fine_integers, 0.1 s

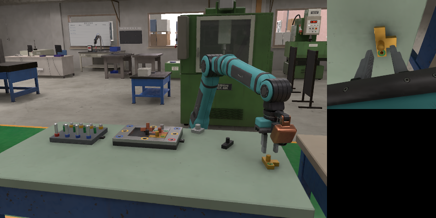R 732 466 916, 0 0 -100, -45 89 0, 35. Camera 1772 459 1331, -90 -36 -26, -37 93 -1
73176,46613,91579,7280,-30545,67,3458

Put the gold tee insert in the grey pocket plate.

73106,46559,91400,7276,-30559,13,3458
